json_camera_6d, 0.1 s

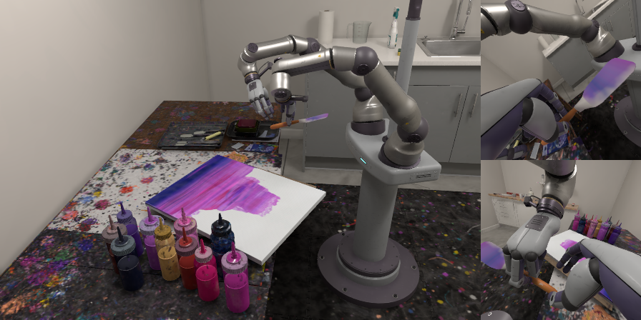R 124 -194 1565, 50 82 29, -22 45 -87, 49, tips 16 19 137, 26 85 138, 5 84 138, -11 30 88. L 205 -161 1558, 8 79 60, -24 60 -76, 7, tips 16 -39 136, 23 -62 137, 6 -62 138, -11 -28 71. Camera 845, -6 -86 -51
{"right": {"position": [0.124, -0.194, 1.565], "rotation": [0.839, -0.365, -0.404, -0.223, 0.447, -0.867], "gripper": 0.049, "thumb": [0.016, 0.019, 0.137], "index": [0.026, 0.085, 0.138], "middle": [0.005, 0.084, 0.138], "ring": [-0.011, 0.030, 0.088]}, "left": {"position": [0.205, -0.161, 1.558], "rotation": [0.968, 0.080, -0.238, -0.237, 0.604, -0.761], "gripper": 0.007, "thumb": [0.016, -0.039, 0.136], "index": [0.023, -0.062, 0.137], "middle": [0.006, -0.062, 0.138], "ring": [-0.011, -0.028, 0.071]}}

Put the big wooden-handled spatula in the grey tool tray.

{"right": {"position": [0.129, -0.187, 1.569], "rotation": [0.836, -0.357, -0.417, -0.240, 0.445, -0.863], "gripper": 0.039, "thumb": [0.016, 0.025, 0.137], "index": [0.026, 0.081, 0.138], "middle": [0.005, 0.080, 0.138], "ring": [-0.011, 0.030, 0.089]}, "left": {"position": [0.204, -0.161, 1.558], "rotation": [0.968, 0.079, -0.238, -0.236, 0.604, -0.761], "gripper": 0.000, "thumb": [0.016, -0.056, 0.130], "index": [0.023, -0.053, 0.134], "middle": [0.005, -0.053, 0.134], "ring": [-0.011, -0.028, 0.071]}}
